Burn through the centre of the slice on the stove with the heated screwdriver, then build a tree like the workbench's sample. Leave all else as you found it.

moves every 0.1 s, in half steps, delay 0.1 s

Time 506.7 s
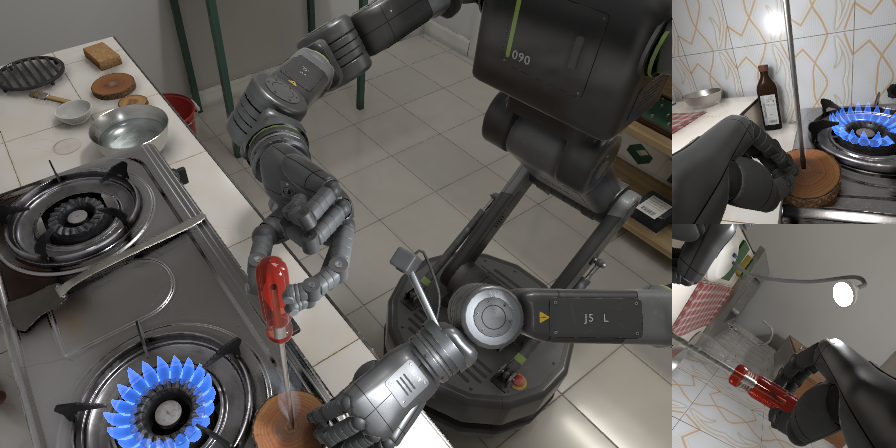C546 R487584315465503407594500465017t514531624i523563625m506563625r490543556l478541551e497598441 L494645314435576500545538581000t514458623i522449626m504450625r487449622l472447609e615619338

Rt505525491
hold
hold
hold
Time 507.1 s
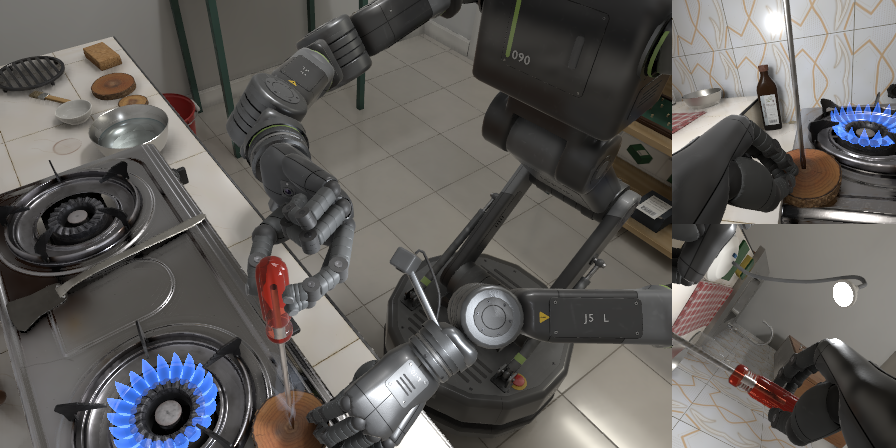C546 R487584315465503407594500465017t514531624i523563625m506563625r490543556l478541551e497598441 L494645314435576500545538581000t514458623i522449626m504450625r487449622l472447609e615619338

hold
Lt501498500
hold
Li499503499
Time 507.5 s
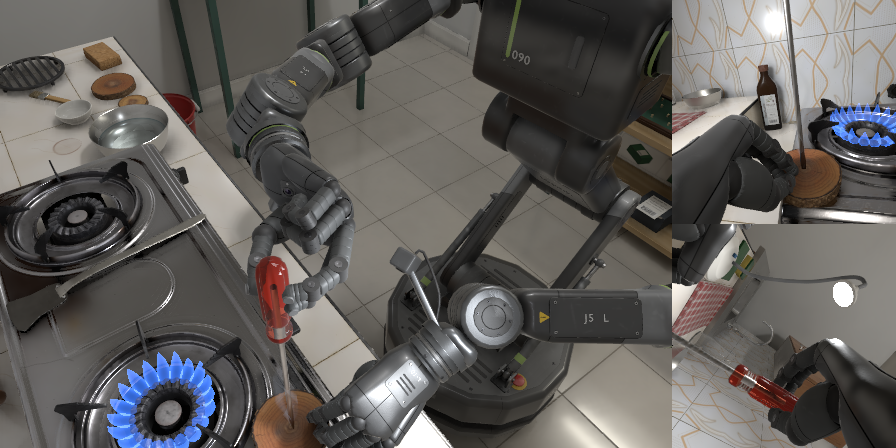C546 R487584315465503407593500465017t514531624i523563625m506563625r490543556l478541551e497598441 L494645314435576500545538581000t514458623i522449626m504450625r487449622l472447609e615619338

hold
hold
Li500503499
hold
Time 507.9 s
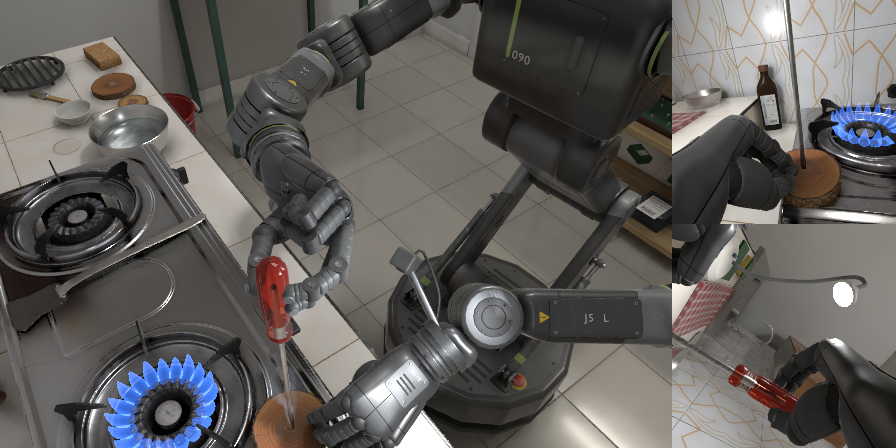C546 R487584315465503407593500465017t514531624i523563625m506563625r490543556l478541551e497598441 L494645314435576500545538581000t514458623i522449626m504450625r487449622l472447609e615619338

hold
hold
hold
hold
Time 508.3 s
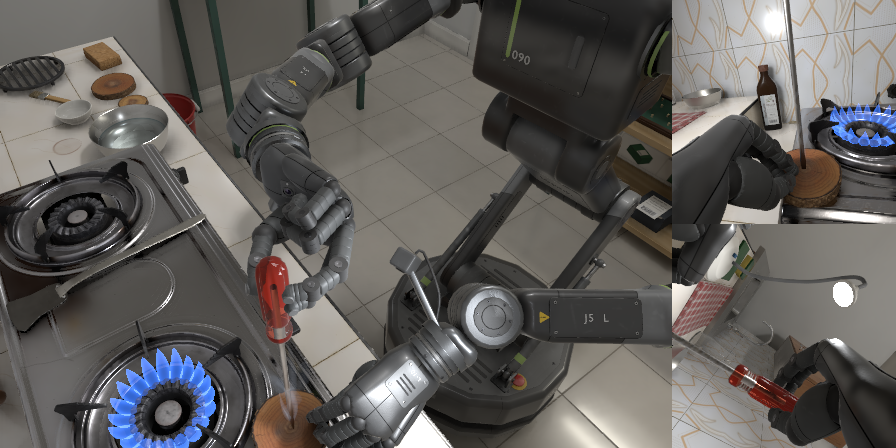C546 R487584315465503407593500465017t514531624i523563625m506563625r490543556l478541551e497598441 L494645314435576500545538581000t514458623i522449626m504450625r487449622l472447609e615619338

hold
hold
hold
hold
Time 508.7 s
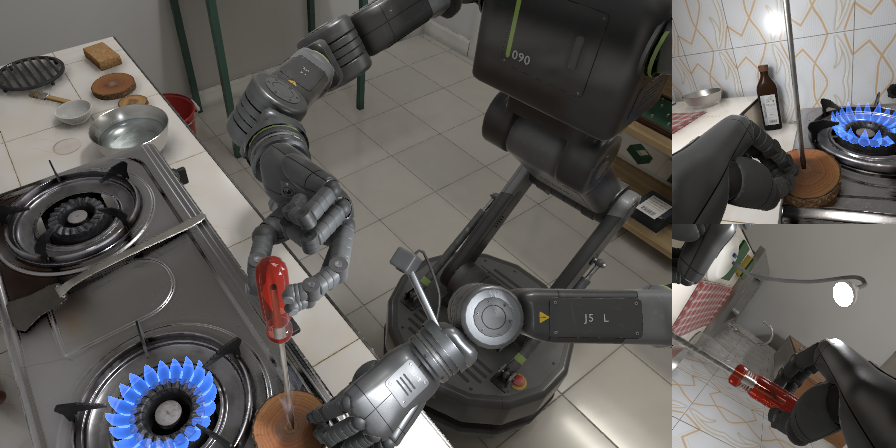C546 R487584315465503407593500465017t514531624i523563625m506563625r490543556l478541551e497598441 L494645314435576500545538581000t514458623i522449626m504450625r487449622l472447609e615619338

hold
hold
hold
hold
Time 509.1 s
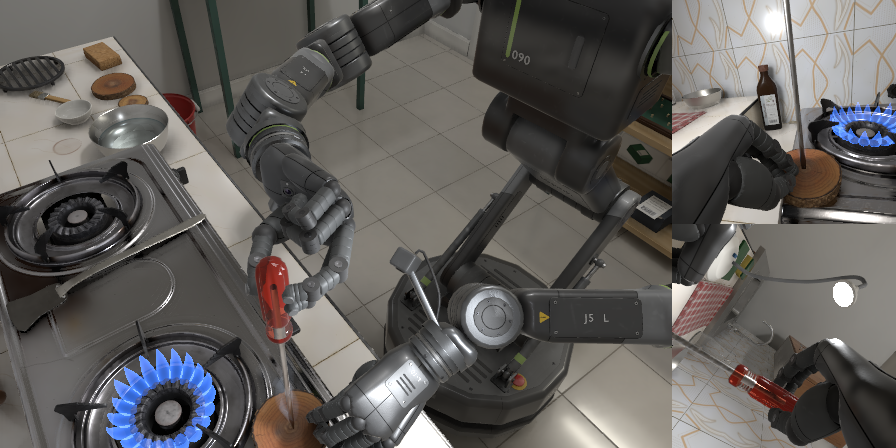C546 R487584315465503407593500465017t514531624i523563625m506563625r490543556l478541551e497598441 L494645314435576500545538581000t514458623i522449626m504450625r487449622l472447609e615619338

hold
hold
hold
Li499502499
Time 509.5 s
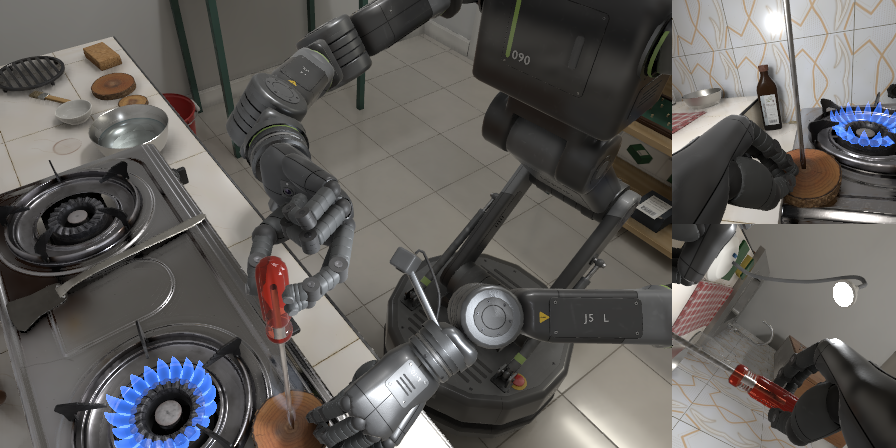C546 R487584315465503407593500465017t514531624i523563625m506563625r490543556l478541551e497598441 L494645314435576500545538581000t514458623i522449626m504450625r487449622l472447609e615619338

Rt506525490
hold
hold
Lt500499500
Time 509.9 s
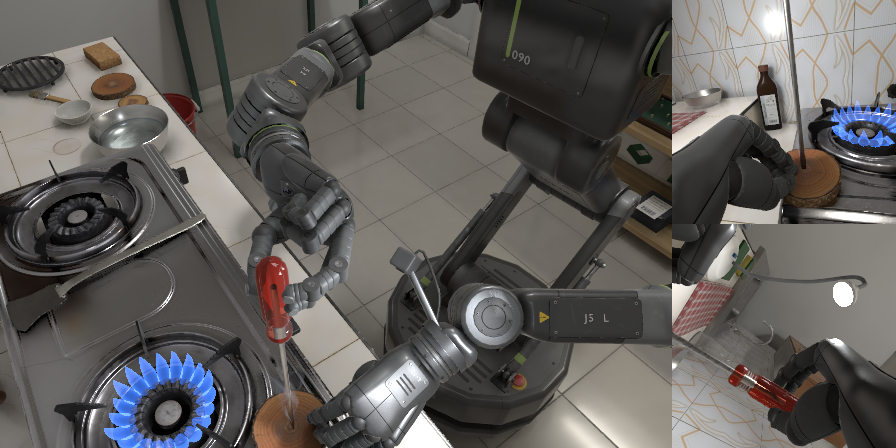C546 R487584315465503407593500465017t515531624i523563625m506563625r490543556l478541551e497598441 L494645314435576500545538581000t514457623i522448626m504450625r487449622l472447609e615619338

hold
hold
Lt500499499
hold
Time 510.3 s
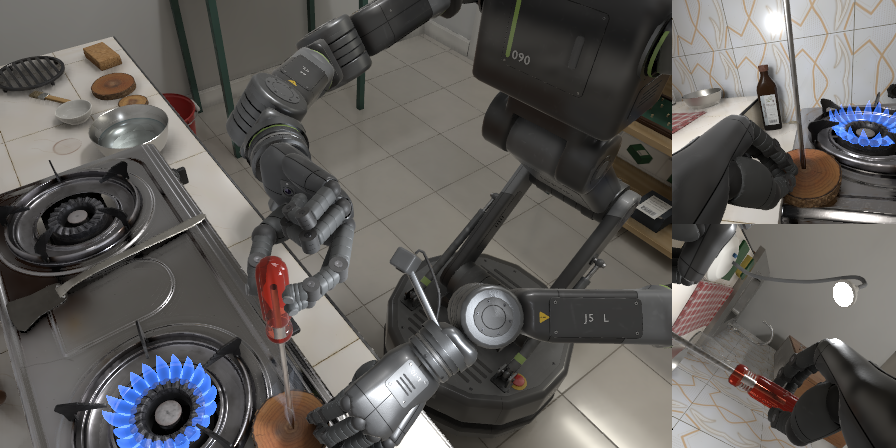C546 R487584315465503407593500465017t515531624i523563625m506563625r490543556l478541551e497598441 L494645314435576500545538581000t514458623i522448626m504450625r487449622l472447609e615619338

hold
hold
hold
hold
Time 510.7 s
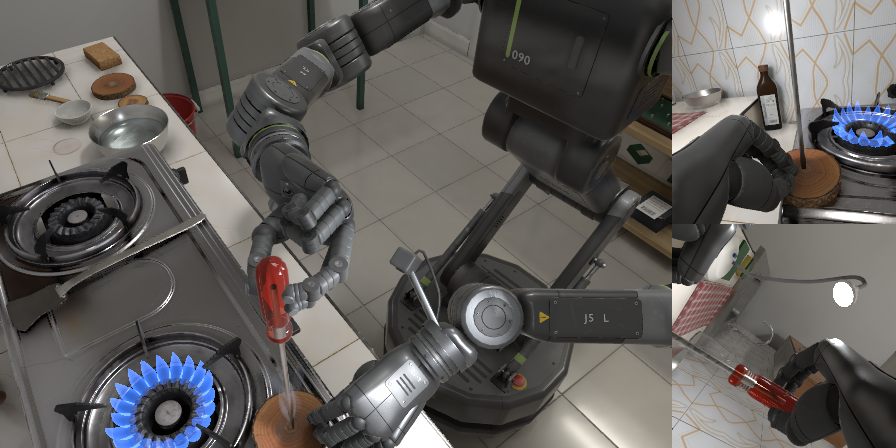C546 R487584315465503407593500465017t515531624i523563625m506563625r490543556l478541551e497598441 L494645314435576500545538581000t514458623i521449625m504450625r487449622l472447609e615619338

hold
hold
hold
hold
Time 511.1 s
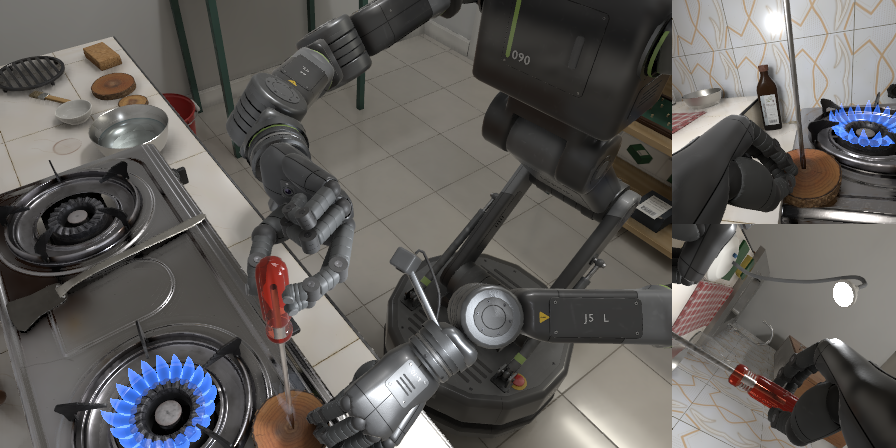C546 R487584315465503407593500465017t515531624i523563625m506563625r490543556l478541551e497598441 L494645314435576500545538581000t514458623i521449625m504450625r487449622l472447609e615619338

hold
hold
hold
hold
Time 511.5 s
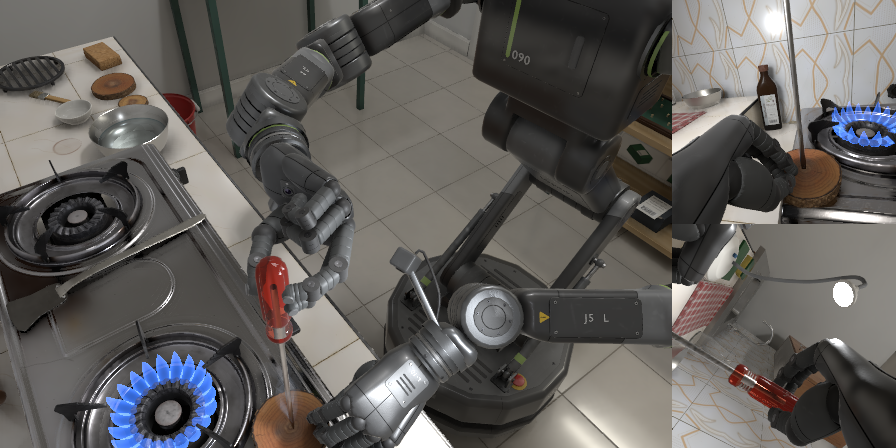C546 R487584315465503407593500465017t515531624i523563625m506563625r490543556l478541551e497598441 L494645314435576500545538581000t514458623i521449625m504450625r487449622l472447609e615619338

hold
hold
hold
hold
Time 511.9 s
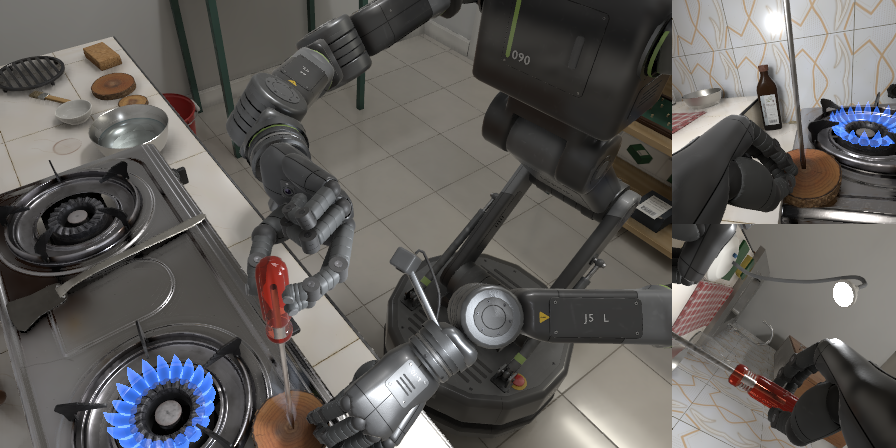C546 R487584315465503407593500465017t515531624i523563625m506563625r490543556l478541551e497598441 L494645314435576500545538581000t514458623i521449625m504450625r487449622l472447609e615619338

hold
Li500503499
hold
hold
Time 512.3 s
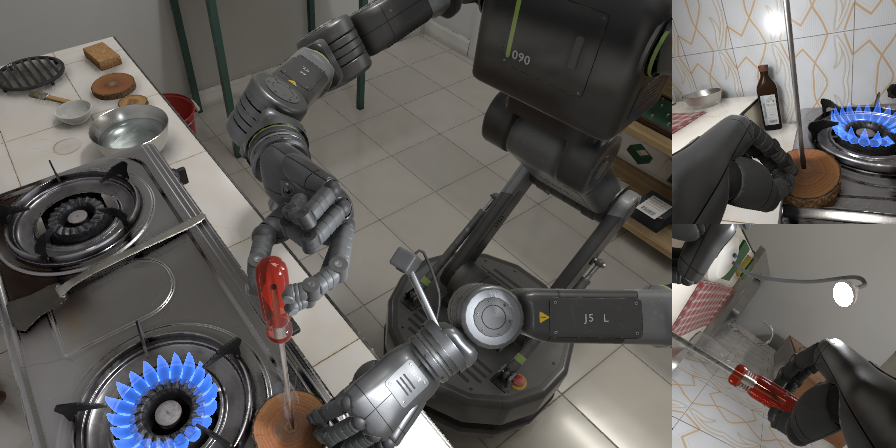C546 R487584315465503407593500465017t515531624i523563625m506563625r490543556l478541551e497598441 L494645314435576500545538581000t514458623i522449625m504450625r487449622l472447609e615619338

hold
Lt501498500
hold
hold
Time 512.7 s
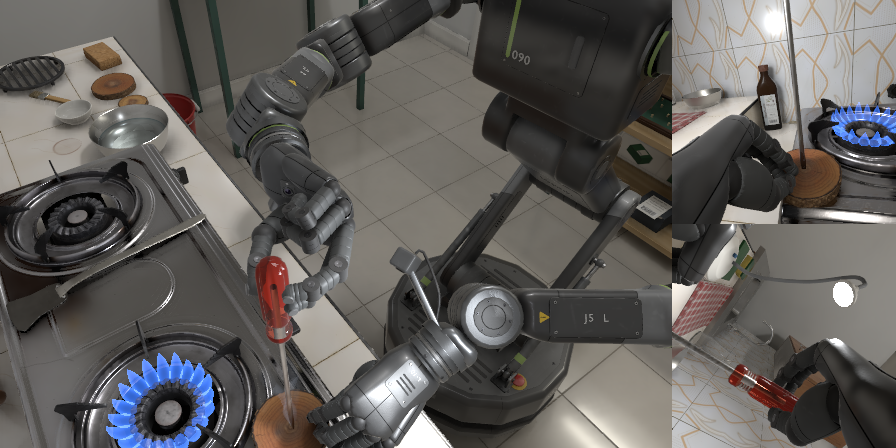C546 R487584315465503407593500465017t515531624i523563625m506563625r490543556l478541551e497598441 L494645314435576500545538581000t514458623i522449625m504450625r487449622l472447609e615619338

hold
hold
hold
hold
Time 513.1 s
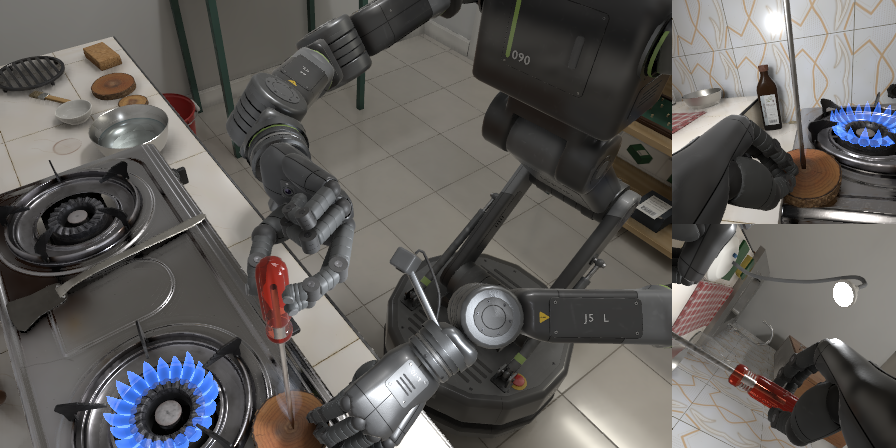C546 R487584315465503407593500465017t515531624i523563625m506563625r490543556l478541551e497598441 L494645314435576500545538581000t514458623i522449625m504450625r487449622l472447609e615619338

hold
hold
hold
hold
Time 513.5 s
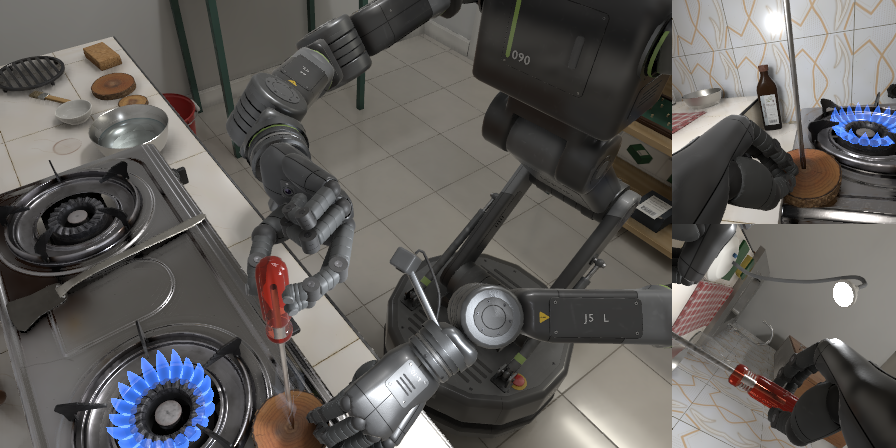C546 R487584315465503407593500465017t515531624i523563625m506563625r490543556l478541551e497598441 L494645314435576500545538581000t514458623i522449625m504450625r487449622l472447609e615619338

hold
hold
hold
hold
